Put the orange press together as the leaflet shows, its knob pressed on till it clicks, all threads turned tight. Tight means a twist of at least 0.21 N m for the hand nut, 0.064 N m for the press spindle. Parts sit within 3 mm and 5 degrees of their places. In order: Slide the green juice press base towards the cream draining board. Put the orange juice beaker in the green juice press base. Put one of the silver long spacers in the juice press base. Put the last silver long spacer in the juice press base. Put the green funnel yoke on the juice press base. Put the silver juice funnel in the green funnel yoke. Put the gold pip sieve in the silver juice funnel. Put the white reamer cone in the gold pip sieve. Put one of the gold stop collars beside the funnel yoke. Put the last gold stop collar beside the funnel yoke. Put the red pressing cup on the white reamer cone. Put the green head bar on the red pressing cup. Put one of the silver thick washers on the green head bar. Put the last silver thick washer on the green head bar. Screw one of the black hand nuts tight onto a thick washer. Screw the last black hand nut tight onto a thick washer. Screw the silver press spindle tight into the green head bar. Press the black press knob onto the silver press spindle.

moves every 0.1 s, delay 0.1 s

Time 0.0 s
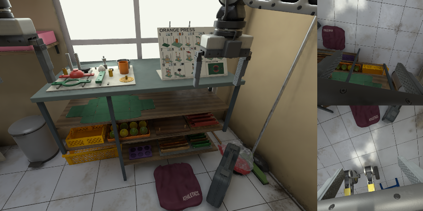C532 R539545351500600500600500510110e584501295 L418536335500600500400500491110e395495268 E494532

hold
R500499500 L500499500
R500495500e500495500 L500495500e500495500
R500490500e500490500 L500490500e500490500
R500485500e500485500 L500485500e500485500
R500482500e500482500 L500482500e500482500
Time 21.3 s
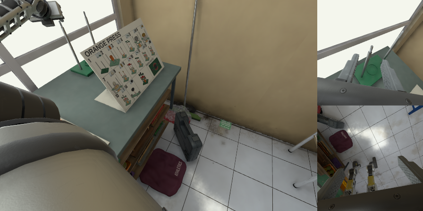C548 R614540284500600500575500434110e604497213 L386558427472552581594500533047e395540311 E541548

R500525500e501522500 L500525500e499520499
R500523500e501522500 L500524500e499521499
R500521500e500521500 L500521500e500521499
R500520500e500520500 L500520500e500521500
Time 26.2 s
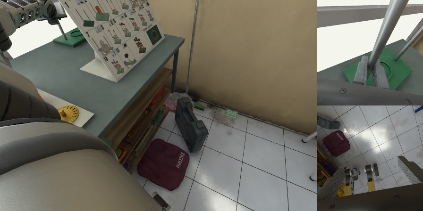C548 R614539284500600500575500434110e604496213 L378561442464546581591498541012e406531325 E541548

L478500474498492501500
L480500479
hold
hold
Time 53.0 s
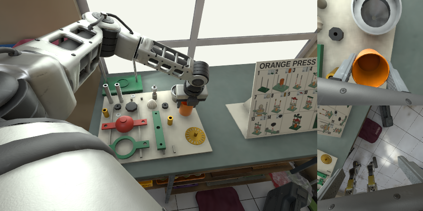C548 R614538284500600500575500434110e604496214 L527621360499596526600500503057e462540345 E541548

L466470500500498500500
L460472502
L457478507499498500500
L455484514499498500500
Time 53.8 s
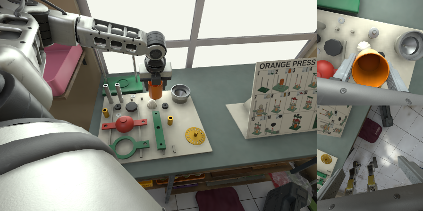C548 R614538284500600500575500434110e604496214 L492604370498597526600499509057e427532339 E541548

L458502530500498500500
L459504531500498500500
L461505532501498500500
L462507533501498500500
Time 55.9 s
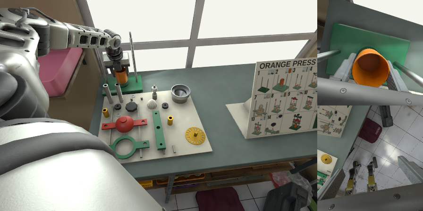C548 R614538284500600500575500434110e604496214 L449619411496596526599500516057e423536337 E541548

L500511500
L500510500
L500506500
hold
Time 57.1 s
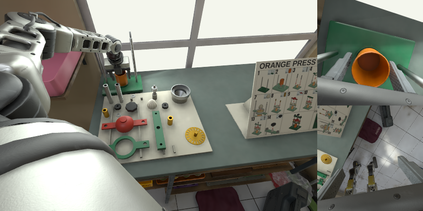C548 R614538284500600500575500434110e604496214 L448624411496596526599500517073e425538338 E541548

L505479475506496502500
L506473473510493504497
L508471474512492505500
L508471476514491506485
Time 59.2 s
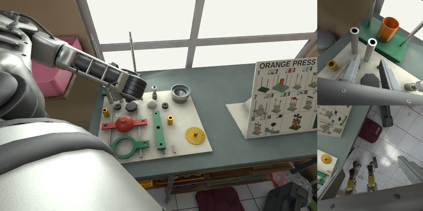C548 R614538284500600500575500434110e604496214 L457609370460564565585500552038e418536334 E541548

L488518518
L489517517
L491515515
L493511512
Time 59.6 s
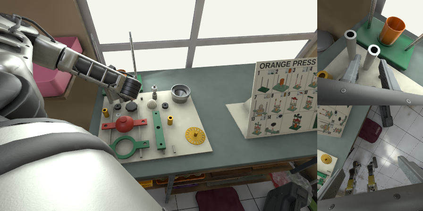C548 R614538284500600500575500434110e604496214 L453616377460564565585500552038e417537334 E541548

L495508508
L497504504
hold
hold
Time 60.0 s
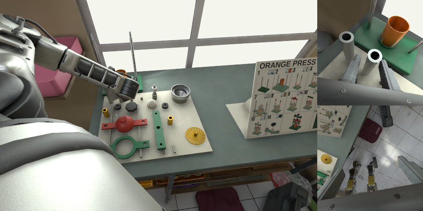C548 R614538284500600500575500434110e604496214 L451619380460564565585500552038e418538334 E541548

L500500500500500500462
hold
hold
hold
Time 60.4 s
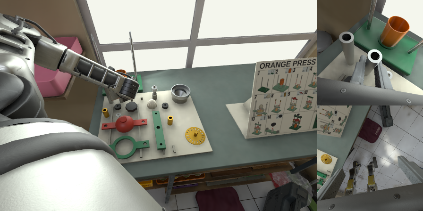C548 R614538284500600500575500434110e604496214 L451619381460564565585500552019e418538334 E541548

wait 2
L500489500
L500476501
L501464505
L502457509
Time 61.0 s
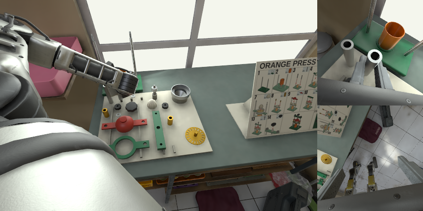C548 R614538284500600500575500434110e604496214 L451610381460564565585500552019e413536331 E541548

L503455515500501500500
L503455520500502500500
L504455522501502500500
L504454522501503500500
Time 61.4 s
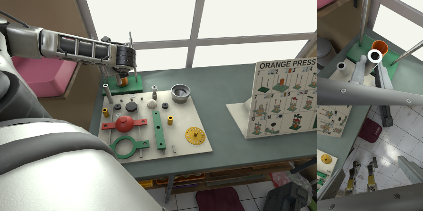C548 R614538284500600500575500434110e604496214 L452593388462565566586500551019e409533328 E541548

L505454521500504500500
L505454521500504500500
L507455522501504501500
L509457524501503501500
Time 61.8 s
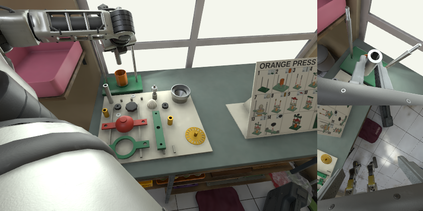C548 R614538284500600500575500434110e604496214 L454573397465565568589500546019e409531328 E541548

L510458525501502500500e514489510
L510458525500502500500e515487510
L510461524500502500500e517487511
L509466521501502500500
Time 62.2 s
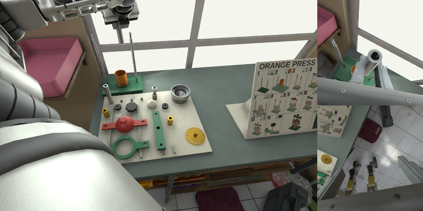C548 R614538284500600500575500434110e604496214 L458555408468565569590500543019e414527332 E541548

L508474516
L505482511
L502491506
hold
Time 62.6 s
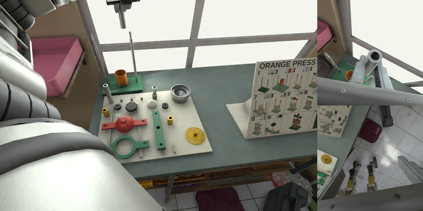C548 R614538284500600500575500434110e604496214 L461544415469564570591500541019e420523335 E541548

hold
hold
L506502500
L512503501
L514504502
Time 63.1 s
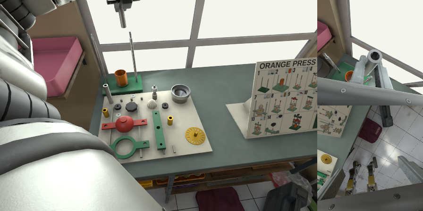C548 R614538284500600500575500434110e604496214 L462545415469564570591499541019e421523336 E541548

L511504501
L506507501
L501511500
L500513500
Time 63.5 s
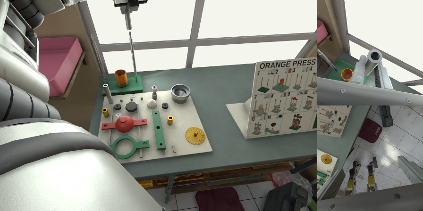C548 R614538284500600500575500434110e604496214 L467547416469564570591500541019e424523338 E541548

L500512500
L500512499
L500512499
L500512500
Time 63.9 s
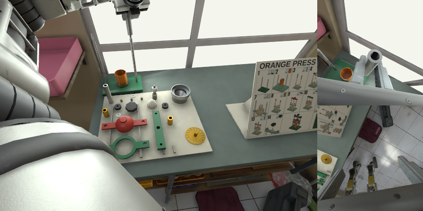C548 R614538284500600500575500434110e604496214 L467554415469564570591500541019e424525337 E541548

L500513500
L500518500
L500525500
L500535500
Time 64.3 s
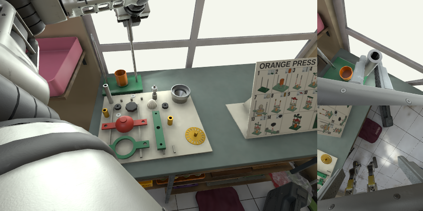C548 R614538284500600500575500434110e604496214 L467561416468564570591500541019e424527337 E541548

L500543500e502506501
L500547500
L500547500
L500549500
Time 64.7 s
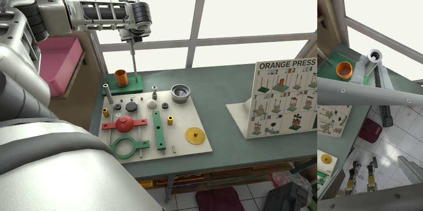C548 R614538284500600500575500434110e604496214 L467577416468564570591500541019e425530338 E541548

L500549500
L500548500
L500547500
L500541500e513511504
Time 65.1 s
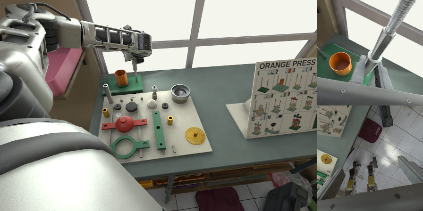C548 R614538284500600500575500434110e604496214 L467599416468564570591500541019e429536340 E541548

L500532500e513509504
L500523500
L500516500
L500508500
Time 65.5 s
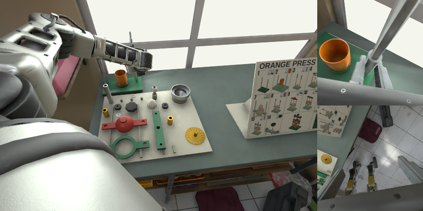C548 R614538284500600500575500434110e604496214 L467614416468564570591500541019e434540342 E541548

hold
L500500500
hold
L500500500500500500517
hold
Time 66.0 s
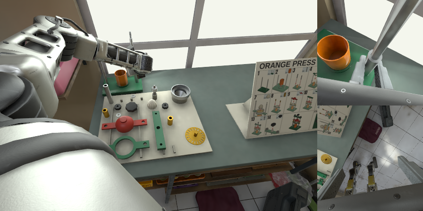C548 R614538284500600500575500434110e604496214 L467616416469564570591499541019e435541342 E541548

hold
hold
L501500498
L504497490
L506494480
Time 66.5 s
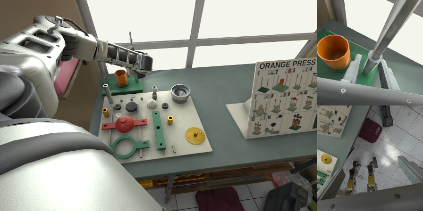C548 R614538284500600500575500434110e604496214 L467616415469564570591499541036e435541342 E541548

L501492469500497500500
L493492461500493500500
L485491457500490500500
L479491456499488500500
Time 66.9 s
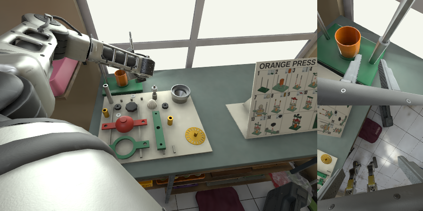C548 R614538284500600500575500434110e604496214 L467613403465564569589499545036e430540340 E541548

L476492456499487500500
L476493456500486500500
L476493457500487501500
L477494460499488501500
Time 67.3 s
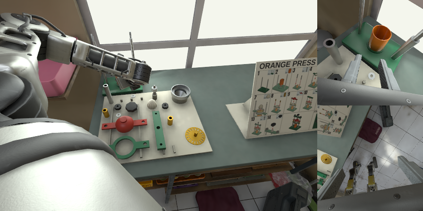C548 R614538284500600500575500434110e604496214 L456609381452564560578499563036e420538335 E541548

L481497468499490500500
L486499477500492500500
L492499488
hold
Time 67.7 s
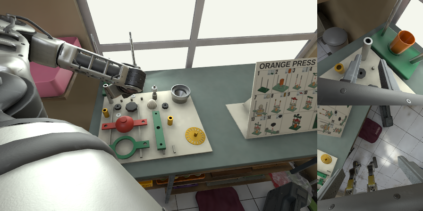C548 R614538284500600500575500434110e604496214 L450607370445564554570499572036e416538333 E541548

hold
hold
L494506504
L488512509
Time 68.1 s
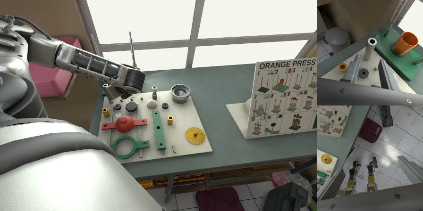C548 R614538284500600500575500434110e604496214 L449607369445564553569499572036e416538333 E541548

L484516513
L483518515
L484517514
L487515512500500500500e501500501
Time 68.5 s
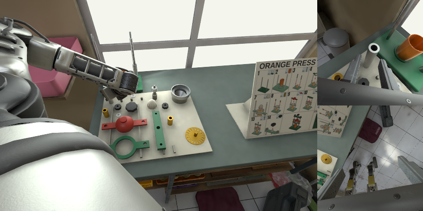C548 R614538284500600500575500434110e604496214 L442614375444564553569500573036e414538332 E541548

L491512509e504499503
L494508507
hold
hold
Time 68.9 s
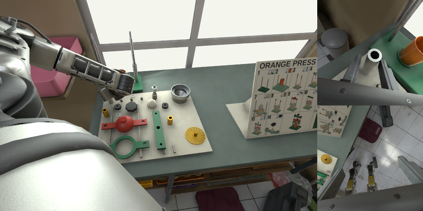C548 R614538284500600500575500434110e604496214 L438619378444564553569500573036e415538332 E541548

L500500500
L500500500500500500464
hold
hold
hold
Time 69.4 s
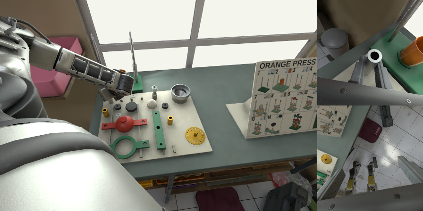C548 R614538284500600500575500434110e604496214 L438619378444564553569500573020e415538332 E541548

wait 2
L500489500
L499477501
L498464504
L495457508500501500500
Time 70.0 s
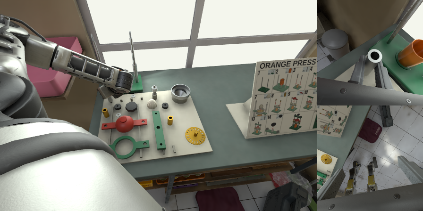C548 R614538284500600500575500434110e604496214 L437612379445564553569500573020e410536329 E541548

L491455514
L488456519500502500500
L486457521500503500500
L484457521501502501500
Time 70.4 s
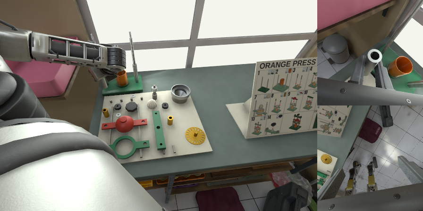C548 R614538284500600500575500434110e604496214 L434595384446565553570500571020e404533324 E541548

L483457520501502501500
L483457519
L482457518500502500500
L483457518500502500500
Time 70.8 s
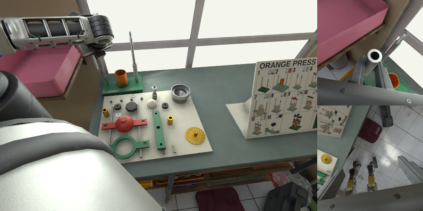C548 R614538284500600500575500434110e604496214 L427576393447564555572500569020e399532318 E541548

L485457519501502500500
L489457521501502500500
L496458522501503501500
L502462522500503501500
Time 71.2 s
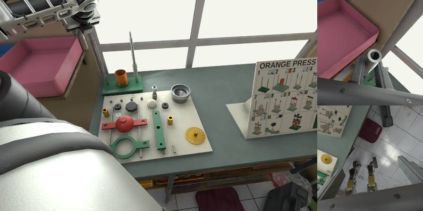C548 R614538284500600500575500434110e604496214 L420558401449565557574499567020e399531318 E541548

L506471519500503500500
L507480514
L505490507501501501500
hold
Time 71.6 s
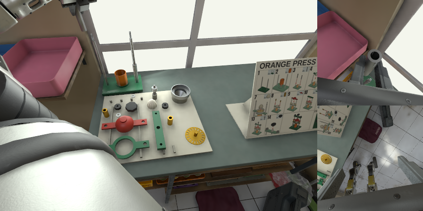C548 R614538284500600500575500434110e604496214 L422545410452565559577500564020e405530324 E541548

hold
hold
hold
L505502498
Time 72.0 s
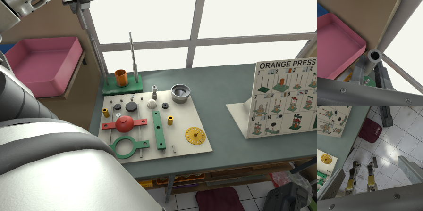C548 R614538284500600500575500434110e604496214 L422544410451564559577500564020e405530324 E541548

L511503497
L513504497
L511504497
L506507498
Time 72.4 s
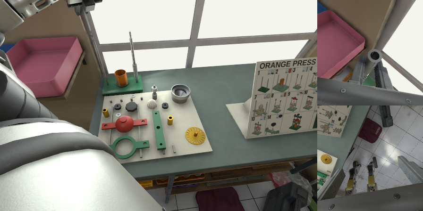C548 R614538284500600500575500434110e604496214 L426546409451564559577500564020e406530325 E541548

L502511499
L500513500
L500512500
L500512500
